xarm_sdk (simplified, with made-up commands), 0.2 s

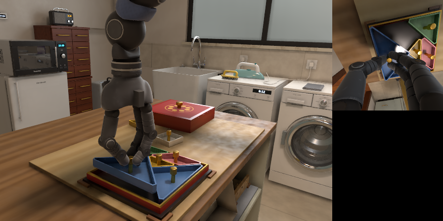R 717 168 98, -1 -2 -100, -33 -94 2, 2, tips 0 -13 177, 15 12 178, -15 10 179. Camera 398 580 352, 47 -84 -28, -87 -49 3
arm.set_servo_cartesian([716.6, 168.5, 97.6, 179.0, 0.0, -19.5])
arm.set_gripper_position(10)
arm.move_thumb(0.0, -13.3, 176.8)
arm.move_index(15.2, 11.7, 178.1)
arm.move_middle(-15.2, 10.2, 178.7)

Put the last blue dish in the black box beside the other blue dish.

arm.set_servo_cartesian([716.1, 169.1, 94.5, 178.7, 0.4, -20.0])
arm.set_gripper_position(0)
arm.move_thumb(0.0, -9.3, 175.3)
arm.move_index(15.2, 8.8, 177.1)
arm.move_middle(-15.2, 7.1, 177.3)
